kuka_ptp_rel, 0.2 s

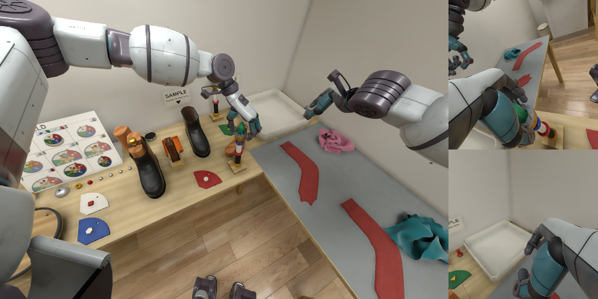R joints 86 63 -74 122 42 -65 102, 702 -210 1120, 25 43 -87, 89 -45 4, 18, tips 24 31 133, 25 85 135, 9 55 93. L joints 114 38 -113 100 127 -50 -62, 616 39 1037, 1 3 -100, 27 96 3, 57, tips 22 -19 153, 34 -97 155, 9 -95 154. Torso joints 534. Base. Camera 145 15 1505, 61 12 -78, 20 -98 0

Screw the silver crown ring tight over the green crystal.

R: PTP_REL {A1 0.10, A2 0.01, A3 0.06, A4 0.03, A5 0.06, A6 -0.05, A7 -0.03}
R: GRIP(18.6)
L: PTP_REL {A1 5.16, A2 0.95, A3 -6.54, A4 5.17, A5 -7.33, A6 11.90, A7 19.53}
L: GRIP(57.1)
L: SET_middle({middle_x 0.0, middle_y 0.0, middle_z 1.0})
